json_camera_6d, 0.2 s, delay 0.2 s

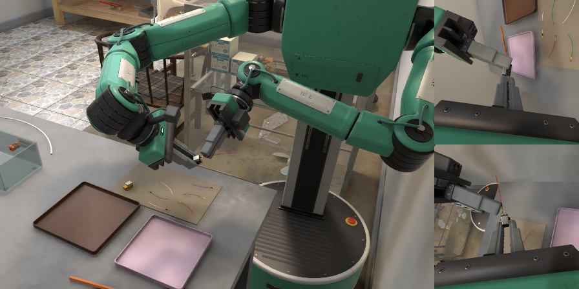R -59 33 846, 63 46 63, 1 80 -60, 10. L -19 15 849, -48 80 -36, 42 57 70, 1. Camera 643, 5 -83 -56
{"right": {"position": [-0.059, 0.033, 0.846], "rotation": [0.778, -0.386, -0.496, 0.014, 0.800, -0.600], "gripper": 0.010}, "left": {"position": [-0.019, 0.015, 0.849], "rotation": [-0.769, -0.183, 0.612, 0.422, 0.575, 0.701], "gripper": 0.001}}

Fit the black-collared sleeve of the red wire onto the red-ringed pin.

{"right": {"position": [-0.059, 0.033, 0.845], "rotation": [0.778, -0.386, -0.496, 0.015, 0.800, -0.600], "gripper": 0.000}, "left": {"position": [-0.020, 0.014, 0.852], "rotation": [-0.768, -0.184, 0.613, 0.422, 0.575, 0.701], "gripper": 0.000}}
